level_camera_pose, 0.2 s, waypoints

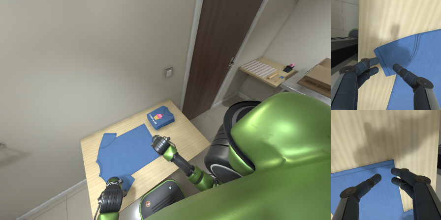R -48 800 285, 1 100 0, 41 -1 -91, 20, tips 0 -18 143, 12 19 145, -12 19 145. L -261 806 51, 0 100 0, -61 0 79, 30, tips 0 24 145, 12 -23 146, -12 -23 146. Base. Camera 1737, 0 78 63, 100 0 0
R488700321501600500541499409020t500500500i500500500m500500500 L435701263500600500439500579030t500500500i500500500m500500500 B500500500

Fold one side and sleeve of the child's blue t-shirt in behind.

R488706321500600500545500410031t500494503i500504502m500504502 L435706263500600500437500578032t500501500i500499500m500499500 B500501500
